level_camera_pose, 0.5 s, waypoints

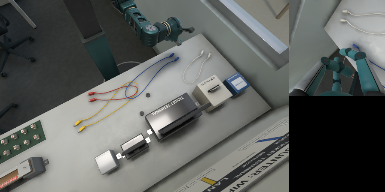R 142 632 573, 44 81 38, -61 58 -54, 27, tips 0 30 107, 15 9 153, -15 9 153. Base. Camera 798, -4 93 37, 100 5 0
R535658393544581538439558446027t500500500i500500500m500500500 B500500500

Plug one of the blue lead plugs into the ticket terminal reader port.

R530666380543582538439558445027
